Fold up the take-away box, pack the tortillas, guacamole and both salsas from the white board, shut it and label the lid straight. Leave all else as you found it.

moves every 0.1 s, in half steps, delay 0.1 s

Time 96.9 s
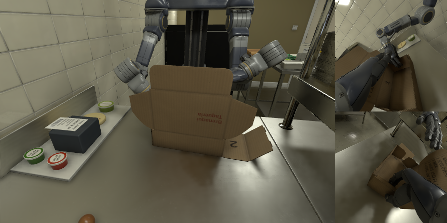C527 R494587396502600500598498481022t515528624i523566625m506565625r490542558l478541553e462557470 L540562394466594498594534505029t557396574i526358598m505347603r482356598l461381590e587565456

Rt499502500i500499500r500499502l500499502 L512550480507508510500
Rl501499502 L517572468510512515500l499498498
Rt499502500m500501500r500499502 L520586462510514519500
Rt499501500r500499502l501500502 L520588465510514519500
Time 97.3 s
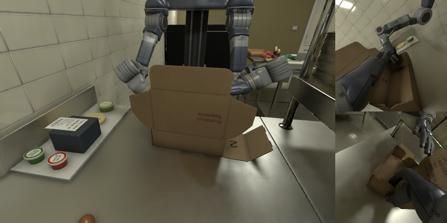C527 R494587396502600500598498481023t515527624i523566625m506565624r490541560l479540555e462557470 L543574389458590506591542501029t555396574i526357596m505347602r482355598l460377585e589563453

Ri500499500r500500503 L516586471510512515500
Rm500501501l500500502 L508576485508506507500
Rr500500502 L501562497507502501500
Rr500499502 L496546502
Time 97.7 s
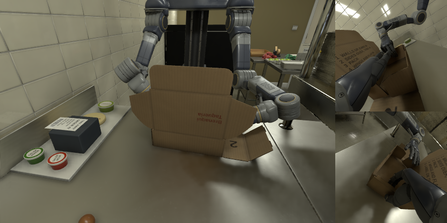C527 R495587396502600500598498481025t515527625i523566626m506566625r490541562l479540557e462557470 L545592384450585516586551498029t555396574i526357596m505347602r482355598l460377585e591559447

Rr500499502l500500501 L495532503
Rt500501500 L497522506
Rr500500502 L497520511l500499499
hold
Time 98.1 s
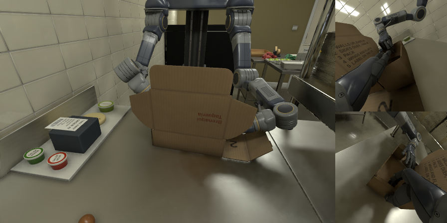C527 R495587396502600499598498481025t515526625i523567626m506567625r490540563l478540558e462557470 L545596383451585517586550498029t554396574i526357596m505347602r482355598l460377585e590558445

Rl501500501 Lt502501500l500499499
Ri500499500
R499502503501500497500 Lt503501500l500501501
R494498501498510488500t500501500r500500501l499500500 L500518513t502501500
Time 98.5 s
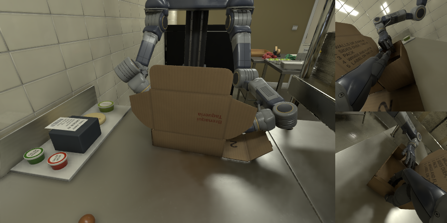C527 R495587396502600499598498481025t515526625i523567626m506567625r490541563l479540558e462557470 L545596383451586516587550498029t554396574i526357596m505347602r482355598l460376584e590558445

R487494500496522475500i500499500m500499500r500500499 L500518516t502501500
R485494501494518467500t500501500r500500499l500500499 L500518518t503501500
R488496502491506466500 L500518521t502501500l500501500
R492496502489502467500 Lt502501500
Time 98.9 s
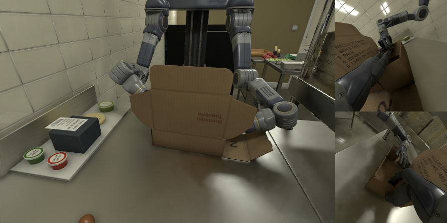C527 R493585396521598495594479472025t515527625i524567626m506567626r490541563l478540558e463561476 L545596384451586517587550498029t555396574i526357596m505347602r482355598l460377585e591559447

R493498504490502469500 Lt503501500
R497508504494500480500 Lt502501500
R499518503m500497499 Lt502501501l500499499
R501526502501500502500 Lt502501501
